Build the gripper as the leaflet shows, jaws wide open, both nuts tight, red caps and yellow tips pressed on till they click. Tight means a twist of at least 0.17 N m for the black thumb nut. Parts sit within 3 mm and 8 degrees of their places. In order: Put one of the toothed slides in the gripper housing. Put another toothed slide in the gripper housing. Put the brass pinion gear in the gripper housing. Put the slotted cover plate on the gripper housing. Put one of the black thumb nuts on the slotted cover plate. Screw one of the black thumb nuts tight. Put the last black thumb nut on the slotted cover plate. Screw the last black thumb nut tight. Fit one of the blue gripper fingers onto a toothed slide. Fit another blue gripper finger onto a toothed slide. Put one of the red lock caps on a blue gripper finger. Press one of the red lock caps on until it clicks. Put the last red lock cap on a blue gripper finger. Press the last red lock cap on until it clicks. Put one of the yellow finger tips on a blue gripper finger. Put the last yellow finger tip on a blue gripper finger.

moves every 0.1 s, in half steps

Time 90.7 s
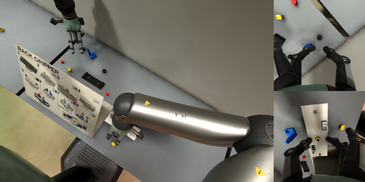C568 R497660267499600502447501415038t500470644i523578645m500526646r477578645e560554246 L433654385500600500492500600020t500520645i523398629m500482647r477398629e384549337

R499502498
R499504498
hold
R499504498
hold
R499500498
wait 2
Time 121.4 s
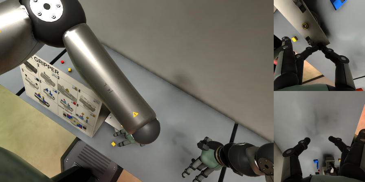C568 R576641238500600500447500415052t500465645i523603629m500534647r477603629e578549169 L511656256500600499598501522006t500515644i523415643m500490646r477420644e464544299

L499500506503610500500e502502499
L501500504502610499500e504504495
L502500503502612499500e502504499
L502500503500612500500e502506499
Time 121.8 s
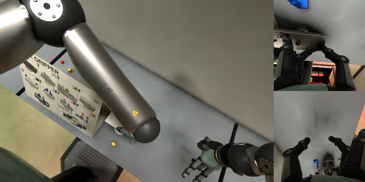C568 R576641238500600500447500415052t500465645i523603629m500534647r477603629e578549169 L512656257500600500581500441006t500515644i523416643m500490646r477423645e464545299

L504500502500610500500e502506499
L503500500502610499500e504502495
L502500499502612499500e504502495
L503500498500612500500e504494492
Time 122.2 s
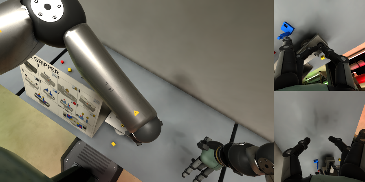C568 R576641238500600500447500415052t500465645i523603629m500534647r477603629e578549169 L512656258499600500511500401006t500515644i523416643m500490646r477423645e464545299

L503500498500606500500
L500500497502590499500
L499500496502568499500
L500500497500538500500
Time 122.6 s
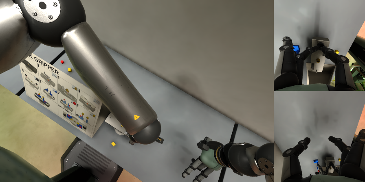C568 R576641238500600500447500415052t500465645i523603629m500534647r477603629e578549169 L513656257499600500447500415006t500514643i523416643m500490646r477423645e466540296

L499500498
hold
hold
L498496497t500492497i500497498m500514493r500497499
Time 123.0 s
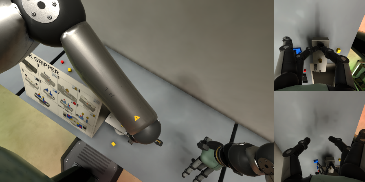C568 R576641238500600500447500415052t500465645i523603629m500534647r477603629e578549169 L513656257499600500441500419006t500515644i523416643m500490646r477423645e466539295

L498492497499494498500t500497499i500490493m500506497r500488494
L498490497499472498500t500503501i500483488m500495500r500482490
L496490498499446498500t500505501i500485489m500492501r500486492
L494496502500418500500m500490502r500488491
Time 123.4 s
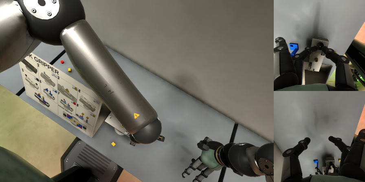C568 R576641238500600500447500415052t500465645i523603629m500534647r477603629e578549169 L513655257500600499467499406013t500517644i523405635m500486646r477405636e465540297

L494500502500396500500t500504501
L496500501500388500500r500494494
L494500499500386500500r500493494
L494498499500386500500r500495495
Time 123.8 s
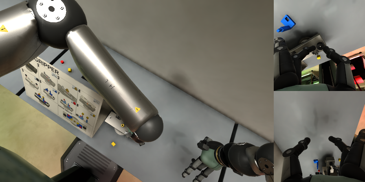C568 R576641238500600500447500415052t500465645i523603629m500534647r477603629e578549169 L512655257499600499539500408019t500519645i523404635m500482646r477401633e463548301

L493498498502386499500
L493500498502388499500
Re501500504 L493500498499386498500e498516504
Re501500504 L496498498499386498500e500504500
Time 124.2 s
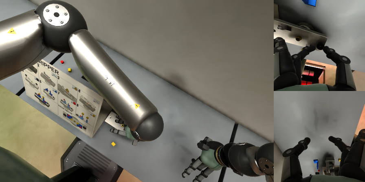C568 R576641238500600500447500415052t500465645i523603629m500534647r477603629e578549169 L512655257500600499598500480020t500519645i523404635m500482646r477398629e462555304

L498498497500386500500e504498495
L496500495500386500500e504504495
L498498497500386500500e503500498
L498498497500386500500e503506498
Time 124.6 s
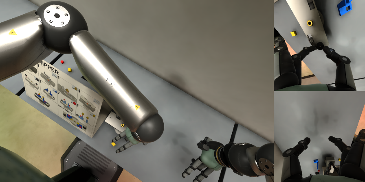C568 R576641238500600500447500415052t500465645i523603629m500534647r477603629e578550168 L512655257499600500579501561020t500519645i523404635m500482646r477398629e462555303

L498498497500386500500e504502495
L499498496499384498500e503498498
L500498497500386497500e503498498
L499500498500386500500e503504498
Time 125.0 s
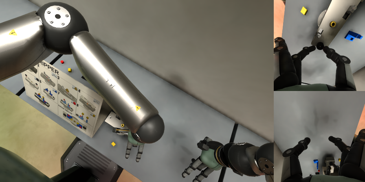C568 R576641238500600500447500415052t500465645i523603629m500534647r477603629e578549169 L512655256500600500505500600020t500519645i523404635m500482646r477398629e463555303

L500498500500386500500e503504498
L502496499499386498500e502494496
L500498500499386498500e502498499
L498500501500386500500e503502498
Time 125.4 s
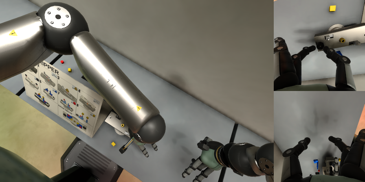C568 R576641238500600500447500415052t500465645i523603629m500534647r477603629e578549169 L513655256500600500427500568020t500519645i523404635m500482646r477398629e463555302

L498500501500386500500e503506498
Re500498500 L498500501499388498500e502502499
Re500498500 L498502501499390498500e500506500
L497506502500406500500
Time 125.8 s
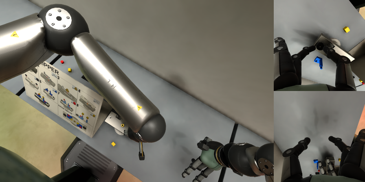C568 R576641238500600500447500415052t500465645i523603629m500534647r477603629e578549169 L513655256500600500400500501020t500519645i523404635m500482646r477398629e463556303

L498506501500432500500
L497504500500462500500
L497500500
hold
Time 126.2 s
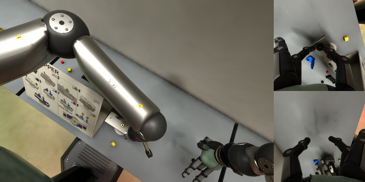C568 R576641238500600500447500415052t500465645i523603629m500534647r477603629e578549169 L513656257499600499405499469020t500520645i523404635m500482646r477398629e462559303

hold
Li500493494m500501500
L497500500502504499500m500504500
L497500500502506499500
L497498500500506500500m500505500
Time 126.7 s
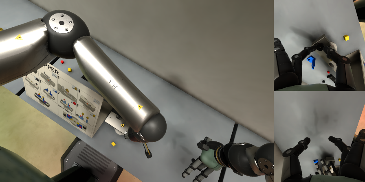C568 R576641238500600500447500415052t500465645i523603629m500534647r477603629e578549169 L513656257499600500404499472017t500520645i523398630m500485646r477398629e463559303

L497498500500512500500m500505500
L497500500500522500500m500501500
L496500498500540500500t500495498i500501500m500506497r500501501e506484495
L496500498500558500500t500494498i500503502m500507497r500502502
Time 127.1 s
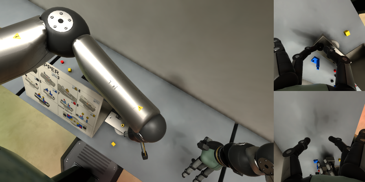C568 R576641238500600500447500415052t500465645i523603629m500534647r477603629e578549169 L513656257499600500400499495013t500519644i523399631m500487646r477398629e463557302

L496500498500580500500t500494498i500503503r500503503
L495500496500600500500t500495499i500502501m500507498r500504503
L493500498500610500500t500496499i500501500m500507497r500506504e506462488
L493500498500612500500t500496499i500501501m500508497r500506505
